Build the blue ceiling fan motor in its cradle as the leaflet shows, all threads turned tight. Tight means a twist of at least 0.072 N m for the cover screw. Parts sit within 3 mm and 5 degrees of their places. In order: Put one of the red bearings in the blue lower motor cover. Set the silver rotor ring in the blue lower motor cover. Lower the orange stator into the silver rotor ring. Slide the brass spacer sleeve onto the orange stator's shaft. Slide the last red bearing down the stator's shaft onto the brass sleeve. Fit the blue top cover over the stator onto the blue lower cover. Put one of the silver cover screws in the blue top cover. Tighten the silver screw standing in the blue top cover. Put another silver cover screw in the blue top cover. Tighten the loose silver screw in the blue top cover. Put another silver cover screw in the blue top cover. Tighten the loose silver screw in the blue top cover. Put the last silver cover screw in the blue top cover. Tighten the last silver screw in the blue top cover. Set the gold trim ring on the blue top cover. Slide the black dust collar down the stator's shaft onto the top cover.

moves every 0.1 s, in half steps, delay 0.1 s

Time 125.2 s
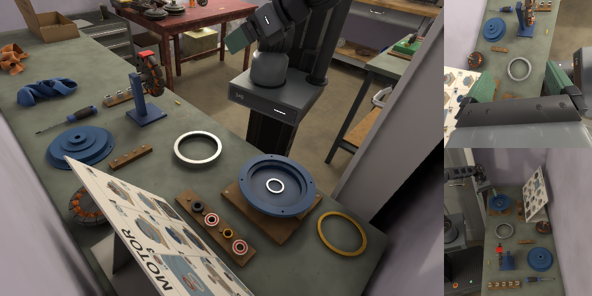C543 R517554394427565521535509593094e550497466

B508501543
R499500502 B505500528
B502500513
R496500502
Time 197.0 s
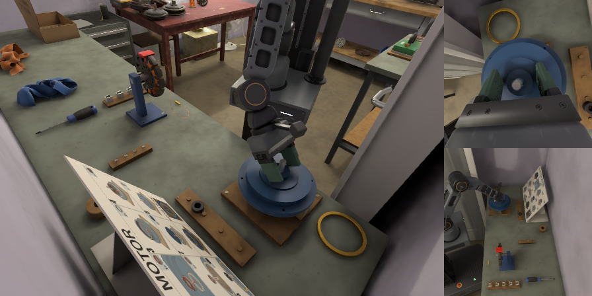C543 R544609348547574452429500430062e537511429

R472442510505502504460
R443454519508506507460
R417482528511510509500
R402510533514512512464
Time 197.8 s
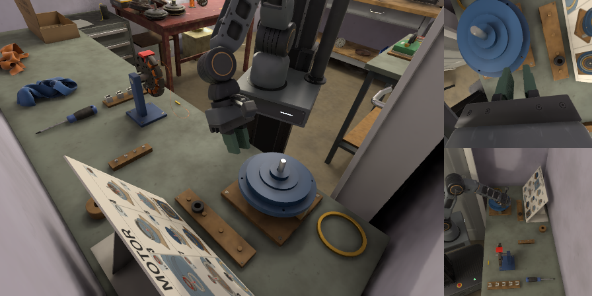C543 R510605361529587461420500441018e529508438

R397528548518512513500
R398526549518514513500
R398526552518514513500
R399526555518512510500
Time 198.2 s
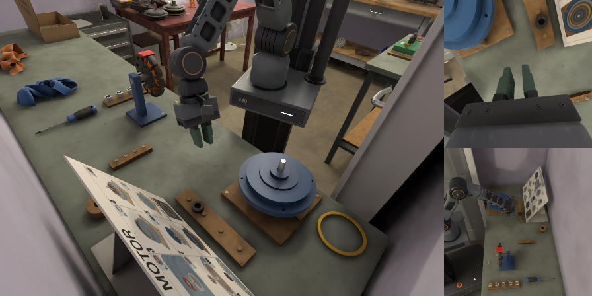C543 R486611373517594471414500450018e521511438

R402526557518512510500
R405526560519514512500
R405526563520514510500
R403526564519514509500
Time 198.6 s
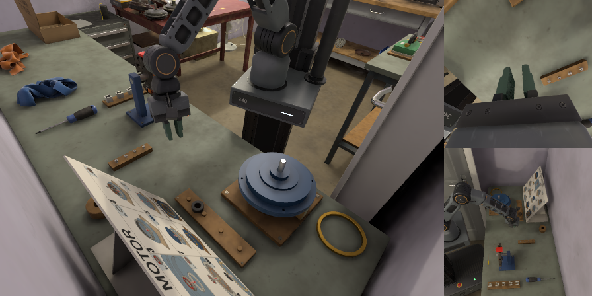C543 R465616386508598483409501458018e512515439

R408526565519512509500
R411528568519512509500
R418536563519512509500
R427544556516510506500
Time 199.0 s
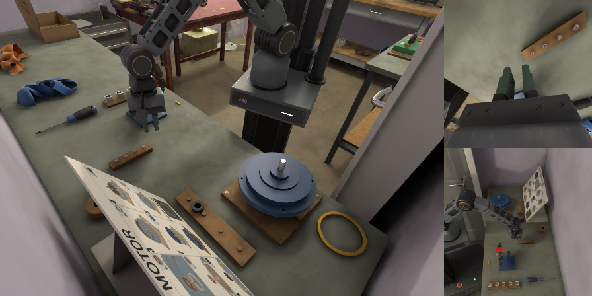C543 R448622398502600495406500466018e503521441

R451550537512506505500
R477546517
R495528503502502501500
R500510500
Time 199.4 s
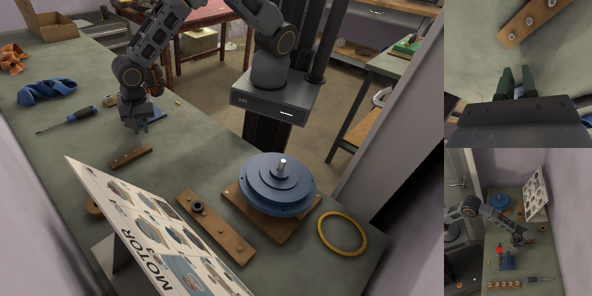C543 R441630404500600500405500469018e497527440

R500502500
hold
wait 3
R506504481
R512508462
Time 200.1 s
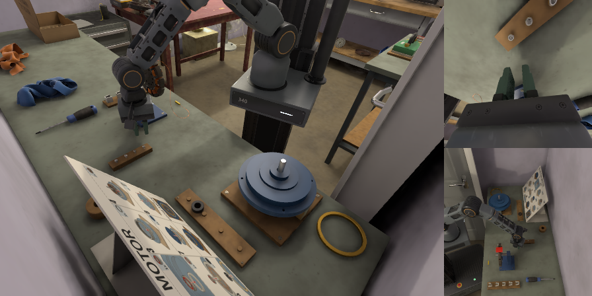C543 R442631402500600500405500469018e497528439

R514510454502498501500
R512512460
R508514473
R503514487
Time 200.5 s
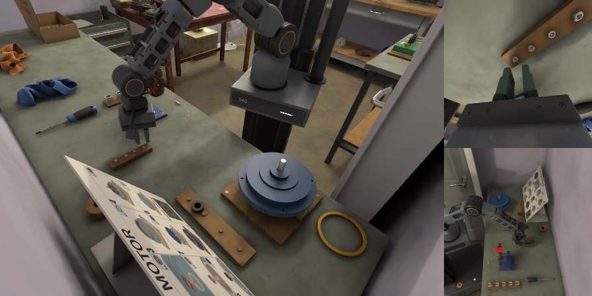C543 R444633394500600501405500469018e497531435

hold
R500502500
R500500500500500500482
hold
hold
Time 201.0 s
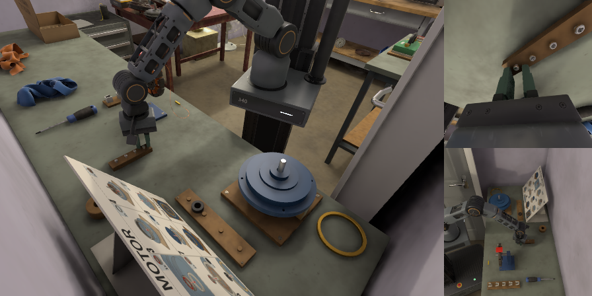C543 R445635393500600501405500469018e497532434

hold
hold
hold
hold
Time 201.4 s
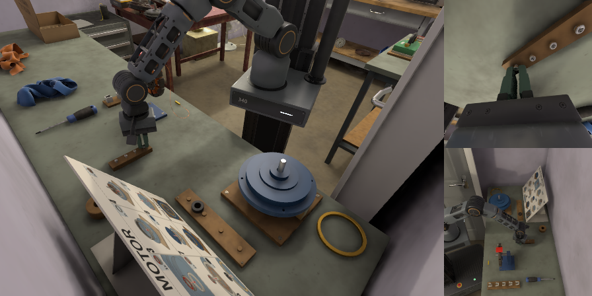C543 R445635394500600501405500469008e497532434

hold
R506476500
R515452498
R546442496
R578448494
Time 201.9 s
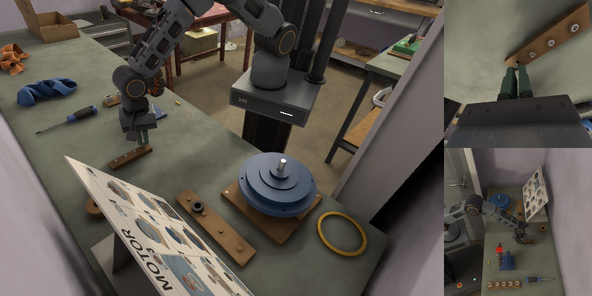C543 R449627393500600501405500469008e502525436

R599458491500502500500
R604466491
R606472489
R607476490
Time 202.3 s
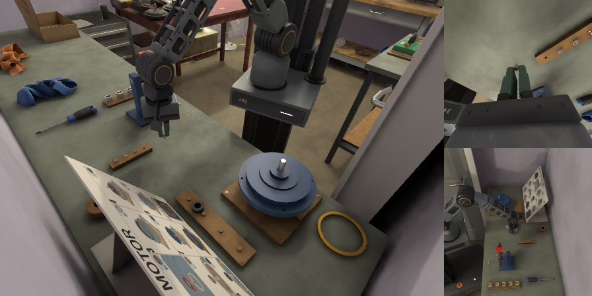C543 R471619391499600500405499470008e515514438

R608478489
R608476489
R606476489500502497500
R607478490
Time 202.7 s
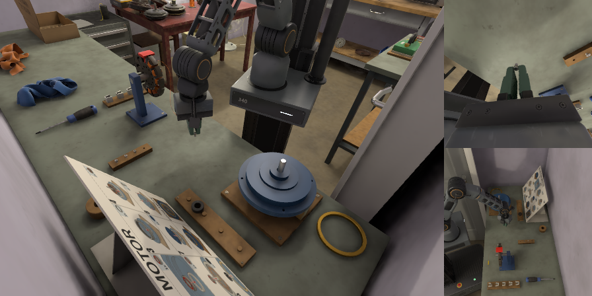C543 R494613389499600500405500470008e528507441

R607478490
R608478489500500500500
R608480489500502500500
R606482489
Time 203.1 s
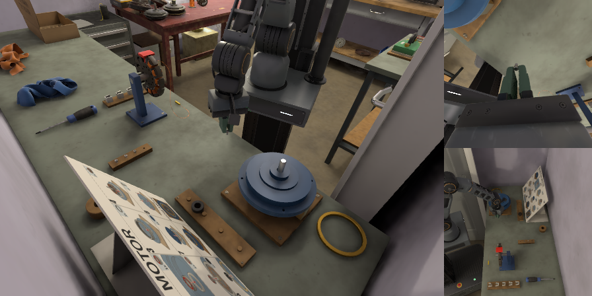C543 R514609387499600500404499470008e539502446

R601490488
R594502490
R568518493
R539528495
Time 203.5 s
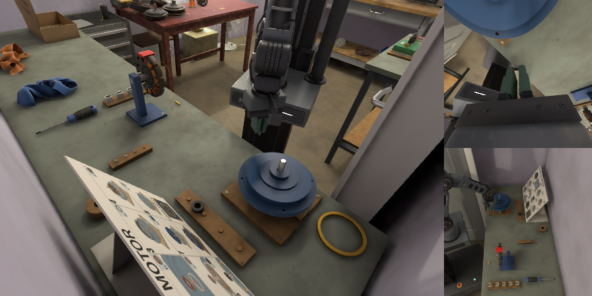C543 R535608385499600500404499471008e545501446

R515522498
R504508498
hold
hold
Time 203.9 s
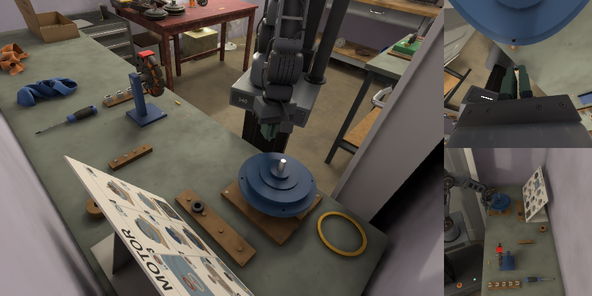C543 R538612384500600500404500471008e546502444

hold
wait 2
R503506487
R507514474
R509518468500502500500
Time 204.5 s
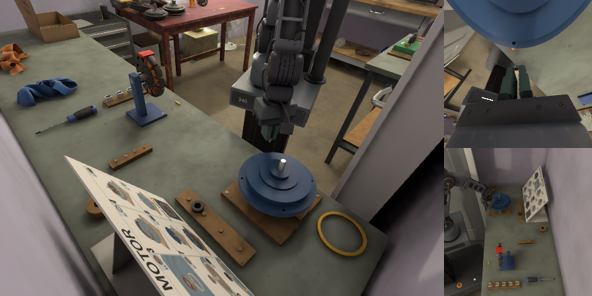C543 R539614381500600500404500471008e546503441

R508516470
R506512478
R503510487
R501510496
